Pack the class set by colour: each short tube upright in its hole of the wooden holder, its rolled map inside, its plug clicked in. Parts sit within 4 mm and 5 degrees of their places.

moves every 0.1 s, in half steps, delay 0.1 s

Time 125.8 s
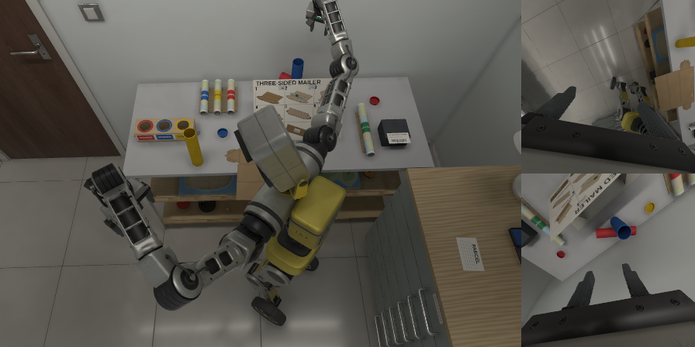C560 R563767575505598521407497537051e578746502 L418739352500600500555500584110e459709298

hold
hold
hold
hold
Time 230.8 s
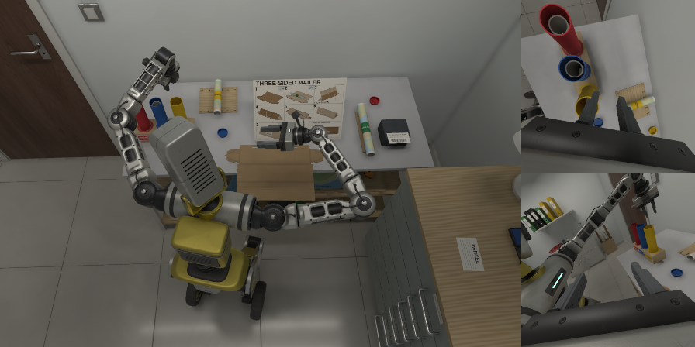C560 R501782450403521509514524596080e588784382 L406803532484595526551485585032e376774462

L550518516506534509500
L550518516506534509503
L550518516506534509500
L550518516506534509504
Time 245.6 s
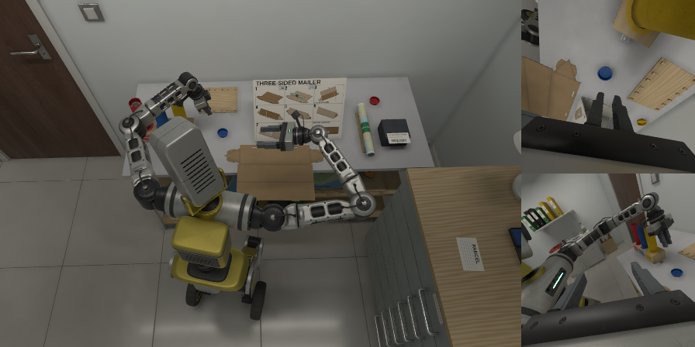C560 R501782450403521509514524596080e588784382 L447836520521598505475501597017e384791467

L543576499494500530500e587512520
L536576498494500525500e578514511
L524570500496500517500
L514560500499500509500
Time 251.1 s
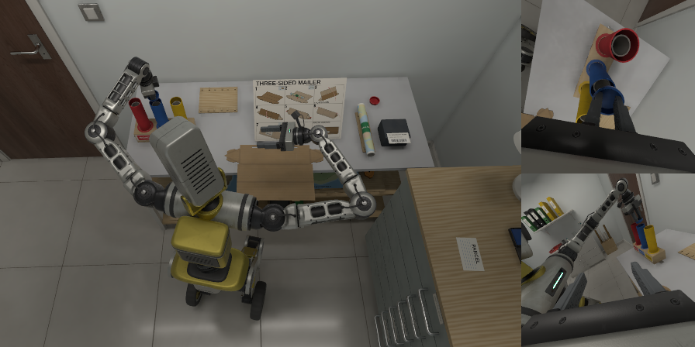C560 R501782450403521509514524596080e588784382 L387809520497598520475479595020e355778449

L500526497
L501518496
L502512497
L501506496
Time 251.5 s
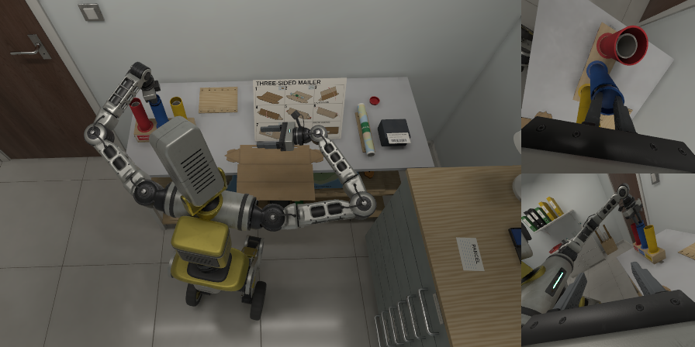C560 R501782450403521509514524596080e588784382 L387813520497598521475479595020e354780448

L500504493
L501502491
L500502493
L501504496496500499500
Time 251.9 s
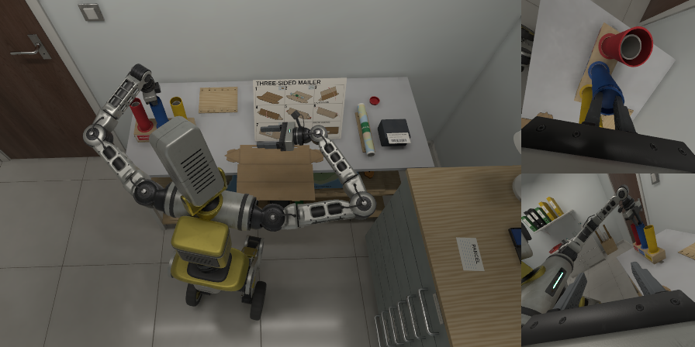C560 R501782450403521509514524596080e588784382 L387814518497598521475479595020e353781447

L500506500491500499500
L500506503484502498500
L499506504477500498500
L501508506477500498500
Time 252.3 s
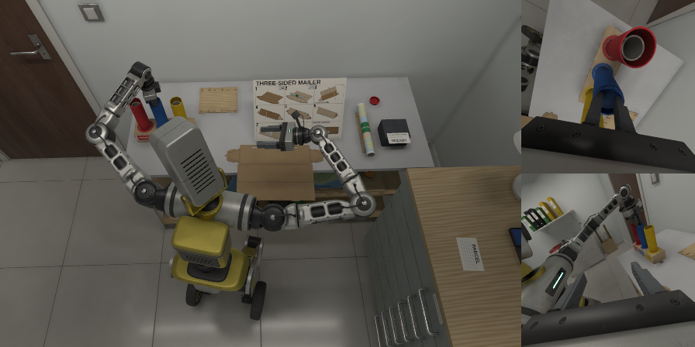C560 R501782450403521509514524596080e588784382 L387815518499600509475491596020e357780451

L499510504482500497500
L499510502490500497500
L500508500
hold
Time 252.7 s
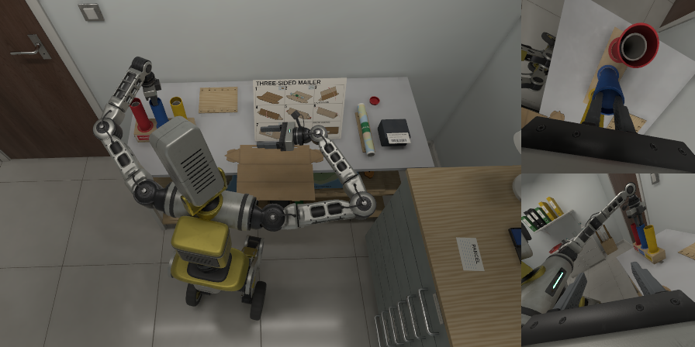C560 R501782450403521509514523596080e588784382 L387816519500600500475500597020e361780454

hold
hold
L498516499
L498526499
L497534500e493504495
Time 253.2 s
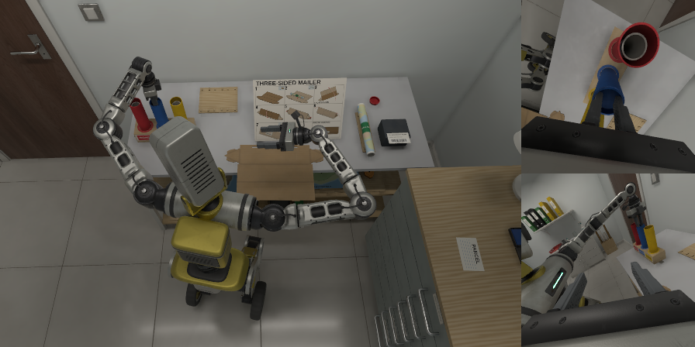C560 R501782450403521509514523596080e588784382 L387816519500600501475499597020e361780454

L497542500e494510498
L497544500e494514498
hold
hold
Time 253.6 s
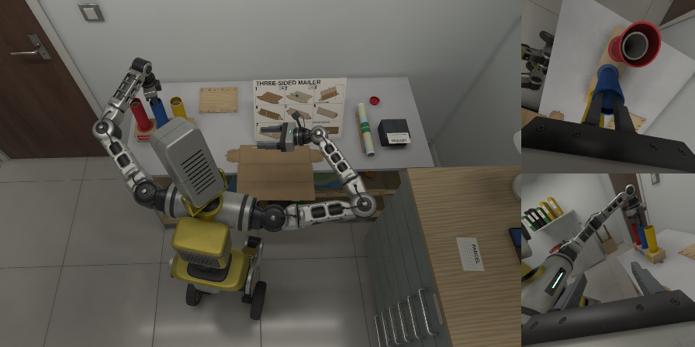C560 R501782449403521509514523596080e588784382 L387817519501600502475498597020e360780454

hold
L497530500
L497518500
L497508500
L497500498
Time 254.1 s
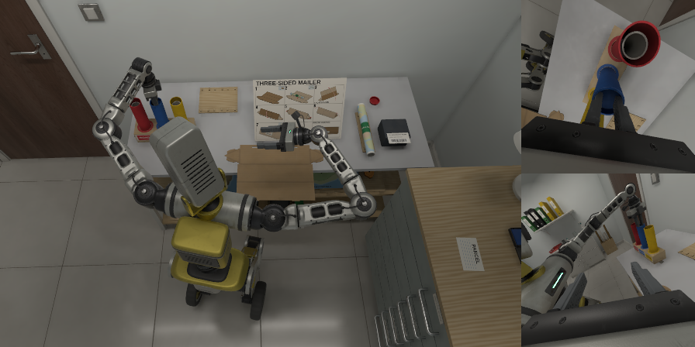C560 R501782450403521509514523596080e588784382 L387817519501600501475499597020e361780454

L497494498
L498490499
L500490500
hold
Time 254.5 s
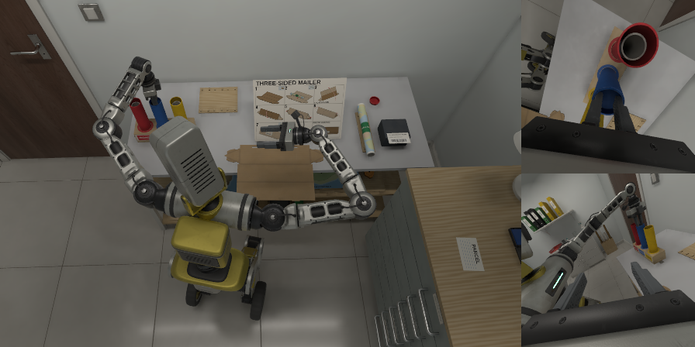C560 R501782450403521509514524596080e588784382 L387816519501600500475500597020e361779454

hold
hold
L500506497
L500510497
L498510499
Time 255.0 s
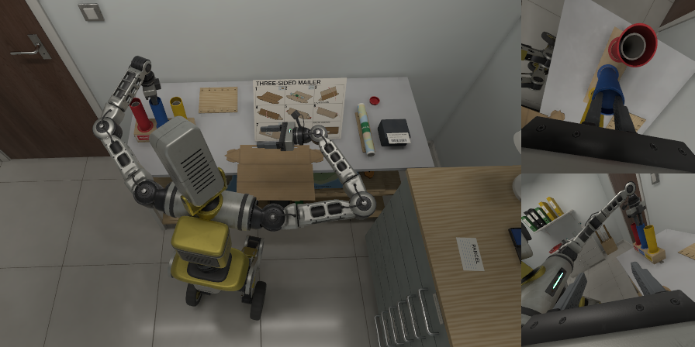C560 R501782450403521509514524596080e588784382 L387816519500600500475500597020e361779454

L498506499
L500504500
L500504500499500502490
L500504500499500502490
